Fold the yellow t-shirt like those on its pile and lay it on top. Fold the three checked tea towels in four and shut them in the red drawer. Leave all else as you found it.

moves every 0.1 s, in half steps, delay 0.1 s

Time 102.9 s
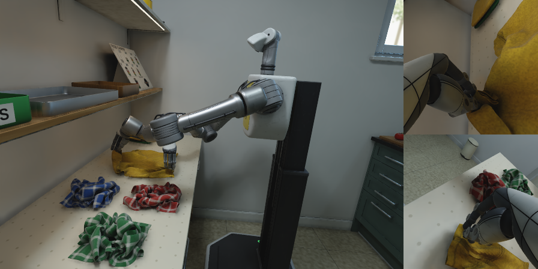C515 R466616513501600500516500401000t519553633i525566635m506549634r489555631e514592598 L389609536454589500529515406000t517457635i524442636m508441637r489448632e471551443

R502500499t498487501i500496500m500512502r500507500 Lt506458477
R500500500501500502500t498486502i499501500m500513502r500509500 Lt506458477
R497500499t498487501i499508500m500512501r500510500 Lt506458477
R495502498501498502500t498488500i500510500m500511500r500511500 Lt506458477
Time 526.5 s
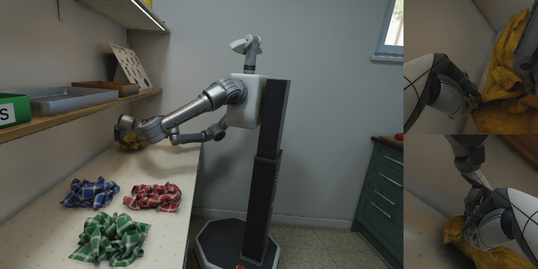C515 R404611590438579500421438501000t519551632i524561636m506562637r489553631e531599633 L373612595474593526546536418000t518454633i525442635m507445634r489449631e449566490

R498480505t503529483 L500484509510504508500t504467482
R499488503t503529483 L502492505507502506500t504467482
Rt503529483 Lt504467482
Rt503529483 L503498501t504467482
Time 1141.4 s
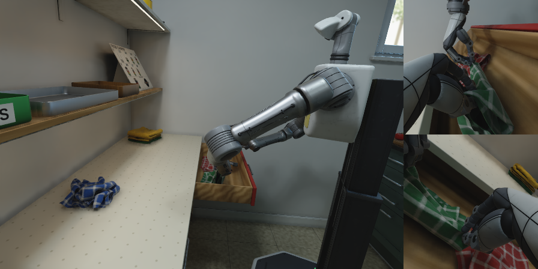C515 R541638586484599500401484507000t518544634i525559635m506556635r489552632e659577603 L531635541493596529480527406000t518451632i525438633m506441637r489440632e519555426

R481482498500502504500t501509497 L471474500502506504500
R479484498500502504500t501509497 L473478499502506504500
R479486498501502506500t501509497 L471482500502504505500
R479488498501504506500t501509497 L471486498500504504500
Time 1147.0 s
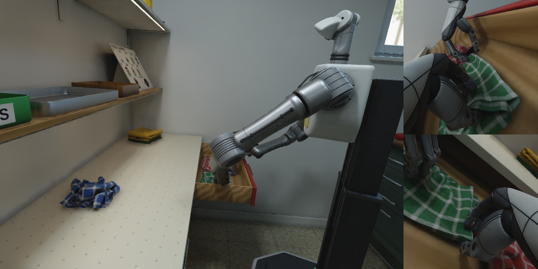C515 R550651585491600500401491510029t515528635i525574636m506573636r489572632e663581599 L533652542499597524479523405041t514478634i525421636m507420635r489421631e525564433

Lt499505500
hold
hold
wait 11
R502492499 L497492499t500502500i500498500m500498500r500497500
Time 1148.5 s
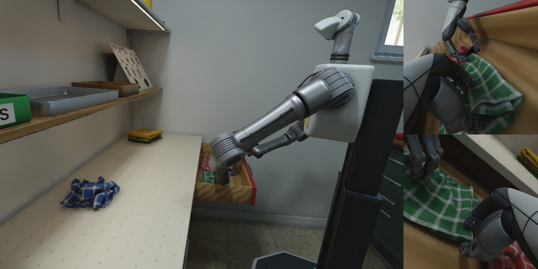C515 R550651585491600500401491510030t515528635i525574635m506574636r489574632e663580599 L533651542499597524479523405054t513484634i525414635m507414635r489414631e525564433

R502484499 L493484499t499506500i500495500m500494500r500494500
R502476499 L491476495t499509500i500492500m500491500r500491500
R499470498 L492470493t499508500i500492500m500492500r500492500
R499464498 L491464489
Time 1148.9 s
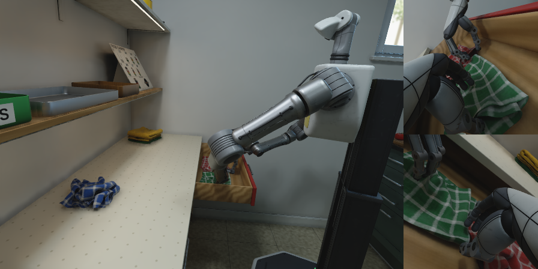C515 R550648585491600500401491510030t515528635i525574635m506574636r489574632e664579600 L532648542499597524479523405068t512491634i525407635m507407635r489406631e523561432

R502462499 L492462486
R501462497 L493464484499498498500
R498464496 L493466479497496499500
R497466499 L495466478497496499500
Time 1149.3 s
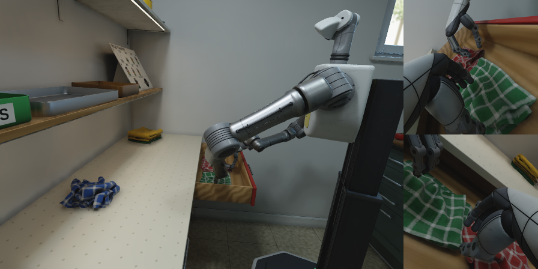C515 R550640585491600500401491510030t515528635i525574635m506574636r489574632e664577603 L530640539499597523480523405074t511494634i525404635m507404635r489403631e519555429

R497468499 L494466476498496501500
R497466497 L496466476498496501500
R497466497 L498466477497496499500
R497464497501498497500 L499466478497494499500
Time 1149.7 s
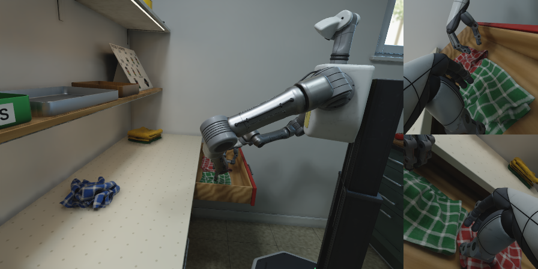C515 R549633585491600500401491510030t515528635i525574635m506574636r489574632e664574606 L528633534498598522484521404074t511494634i525404635m507404635r489403631e515548424

R497464499 L500466480497494499500
R497464499499500498500e486478522 L501464482497494497500e482458495
R497462499499500498500 L501462482497492497500
R499462498500500496500 L501462484497492497500
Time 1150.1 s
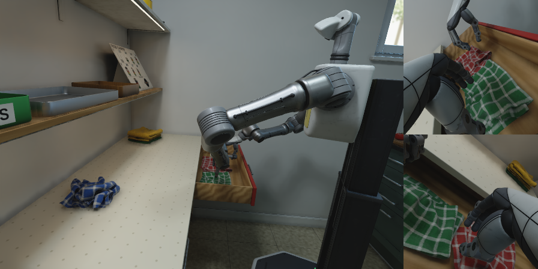C515 R549626585492600500401492509030t515528635i525574635m506574636r489574632e662570610 L528626530498598519489519403074t511494634i525404635m507404635r489403631e512540421

R499462498 L501462482495492498500
R497460497501500497500 L500462485495494498500
R497462499500500496500 L500462485497494497500
R497464499 L501466488497494497500
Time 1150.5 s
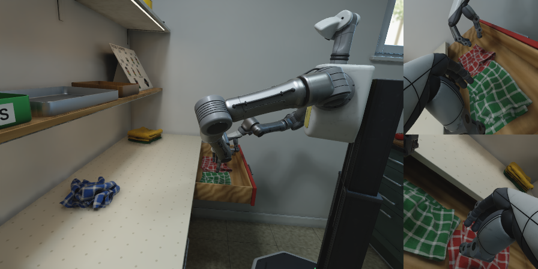C515 R548618585495600500401495509030t515528635i525574635m506574636r489574632e659566613 L528618527499599516495516401074t511494634i525404635m507404635r489403631e509532419

R499470498 L502470490497494497500
R501476497499498498500 L500476491497494499500
R501482497 L501482493
hold
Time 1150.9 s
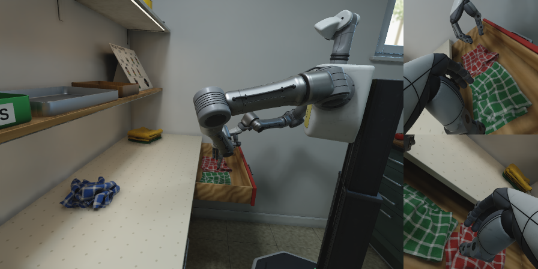C515 R548612585496600500400496508030t515528635i525574635m506574636r489574632e657563616 L528612525500599514499514401074t511494634i525404635m507404635r489403631e508525418

hold
R500498500
hold
Lt501491500
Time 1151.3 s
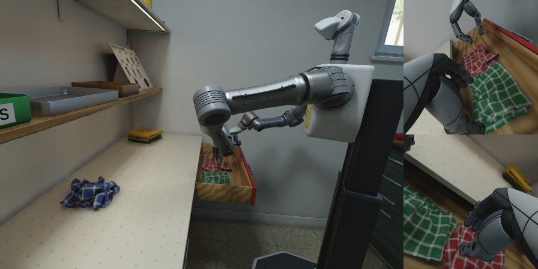C515 R547611585497600500400497508030t515528635i525574635m506574636r489574632e657562617 L528611525500599514499514401074t511494634i525404635m507404635r489403631e508524418

Lt503483500
Lt502485501
Lt503482498
Lt504480496
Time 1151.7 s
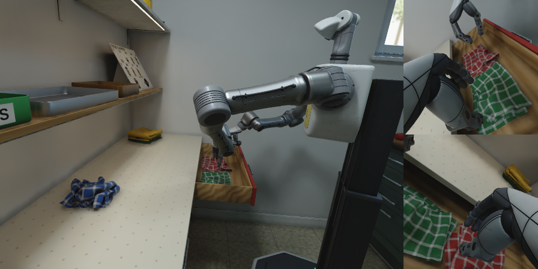C515 R547611585497600500400497508030t515528635i525574635m506574636r489574632e657562617 L528611525500599514499514401059t514479634i525404635m507404635r489403631e508524418

Lt504480495
Lt504481494
Lt504482493
Lt504483492
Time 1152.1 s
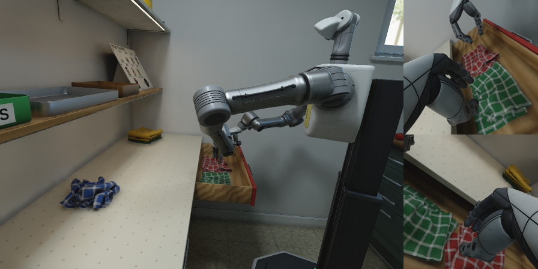C515 R547611585497600500400497508030t515528635i525574635m506574636r489574632e657562617 L528611525500599514499514401034t518454628i525404635m507404635r489403631e508524418

Lt503484491
Lt503487492
Lt502489494
Lt502490495
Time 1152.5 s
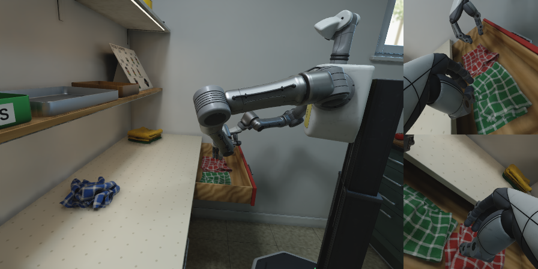C515 R547611585497600500400497508030t515528635i525574635m506574636r489574632e657562617 L528611525500599514499514401015t522435618i525404635m507404635r489403631e508524418

L502498499500498500500t502489494
L504498500500494500500t503489492
L506498504502488499500t502492494
L510500508502482499500
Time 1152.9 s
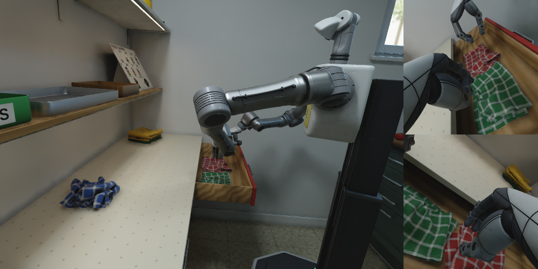C515 R547611585497600500400497508030t515528635i525574635m506574636r489574632e657562617 L528611525500599514503514401001t525421610i525404635m507404635r489403631e508525418

L512502512503476501500
L512504512501472502500t500499500e509538511
L512504512503470501500e509536516
L513506514503470501500e514546516
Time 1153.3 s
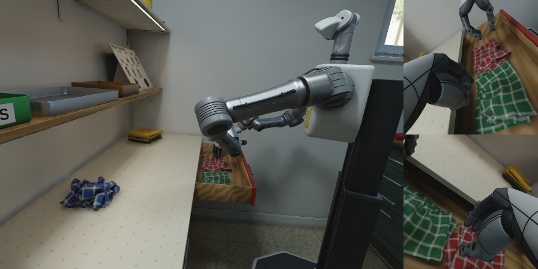C515 R547611585497600500400497508030t515528635i525574635m506574636r489574632e657562617 L530612528497599515521515403000t526419608i525404635m507404635r489403631e510532418

L510508513503470501500t500500499e516550517
L509510511501470502500
L509512511501470502500t500500499
L508514512503470501500t500499498
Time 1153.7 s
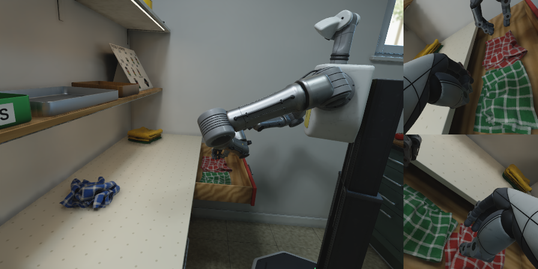C515 R548611585497600500400497508030t515528635i525574635m506574636r489574632e657562617 L532614531493599515542516411000t526418608i525404635m507404635r489403631e513542422

L507514510503470501500
L506514508502470504500
L505516506502470504500e522542529
L505518506503470501500e524540529
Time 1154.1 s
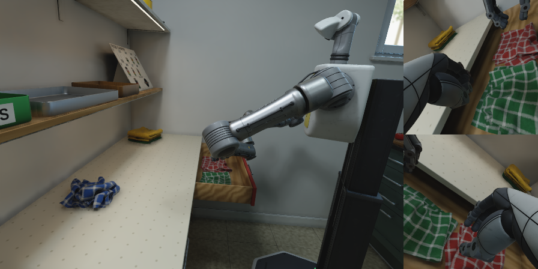C515 R548611585497600500400497508030t515528635i525574635m506574636r489574632e657562617 L533618533489598515561518423000t526418606i525404635m507404635r489403631e518552426

L505518506503470501500e528542527
L504518505501470502500e528542529
L504520500501470502500e530540528
L503520501501470502500e531538525
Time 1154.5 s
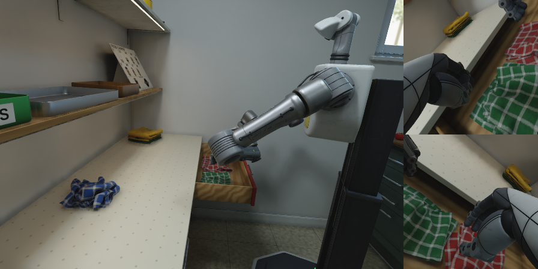C515 R548611585497600500400497508030t515528635i525574635m506574636r489574632e657562617 L533622535486598513577519439000t526418606i525404635m507404635r489403631e523561432

L503520501503470501500e532538527
L502522499502470504500e534536526
L497526499502470504500e534536526
L495532498502470504500e536534525
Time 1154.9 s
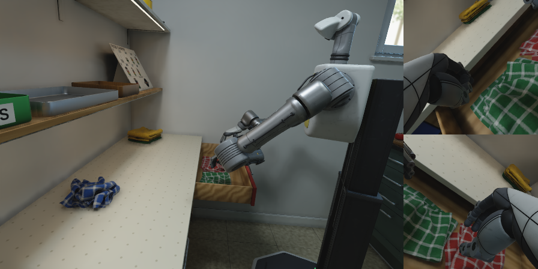C515 R548611585497600500400497508030t515528635i525574635m506574636r489574632e657562617 L533627535482598511589521459000t526418606i525404635m507404635r489403631e530570437

L493536499502470504500t500500499e538534526
L495538498502470504500e539532528
L497542497501470502500e539530528
L497546499503476501500e538526525
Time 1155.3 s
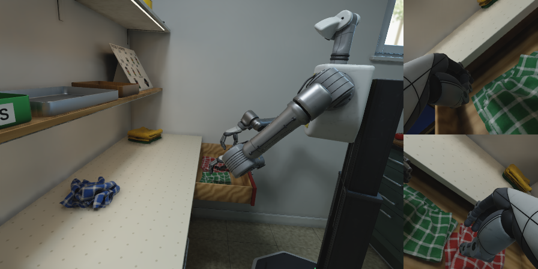C515 R548611585497600500400497508030t515528635i525574635m506574636r489574632e657562617 L532635535478597508595523480000t526417605i525404635m507404635r489403631e538577443

L500548500501484502500e531520521
L501550497501492502500t500500499e525516515
L501546497
L501536497
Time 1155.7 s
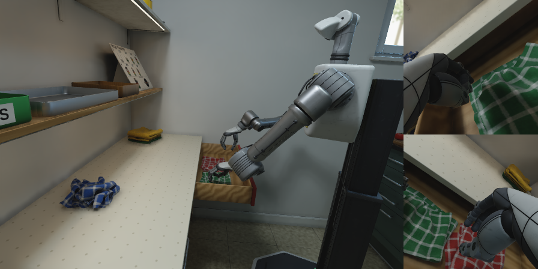C515 R548611585497600500400497508030t515528635i525574635m506574636r489574632e657562617 L531646535477597506597523491000t527418604i525404635m507404635r489403631e545582447

L501526497
L501514497t500500499
hold
hold
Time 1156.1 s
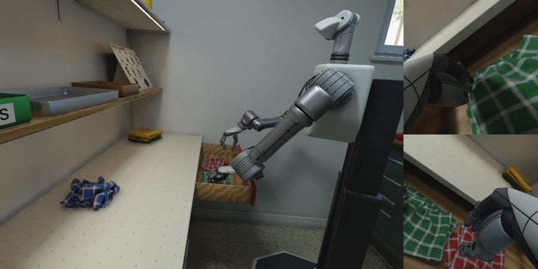C515 R548611585497600500400497508030t515528635i525574635m506574636r489574632e657562617 L531651535477597506597524490000t527418603i525404635m507404635r489403631e548583447

Lt500500499
hold
L502502499t500500499
L500506500
L499510498t500500501
L499514498t500500502
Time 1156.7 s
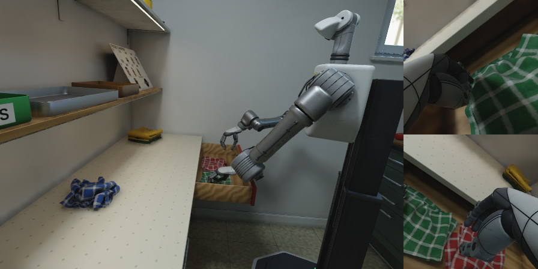C515 R548611585497600500400497508030t515528635i525574635m506574636r489574632e657562617 L531652535477597506597524490000t527417602i525404635m507404635r489403631e548584447

L499516498t500500502
L499514498
L501510497t500500501
L501506497t500500501
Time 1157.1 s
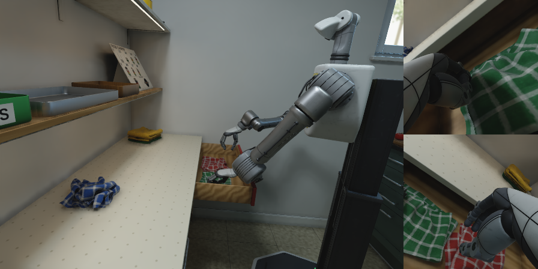C515 R548611585497600500400497508030t515528635i525574635m506574636r489574632e657562617 L531656535477597506597523490000t527418604i525404635m507404635r489403631e549584448

hold
Lt500500501
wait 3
L502500499
L502502499
L501502497
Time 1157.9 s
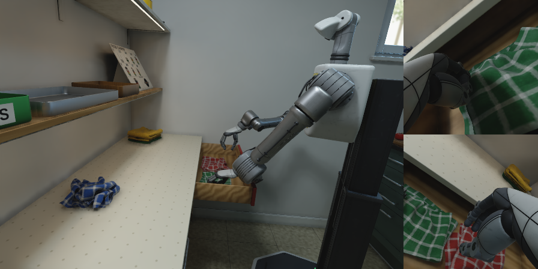C515 R548611585497600500400497508030t515528635i525574635m506574636r489574632e657562617 L531657535477597506597524490000t526418605i525404635m507404635r489403631e550585448

L499502498
L499502498
L501502497
L501502497
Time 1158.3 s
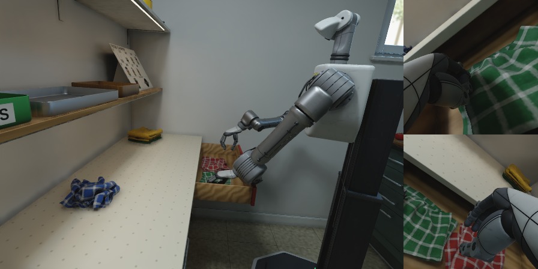C515 R548611585497600500400497508030t515528635i525574635m506574636r489574632e657562617 L531657535477597506597524490000t526418605i525404635m507404635r489403631e550585448

L499502498
L495502498
L490502498
R501498497 L483502497
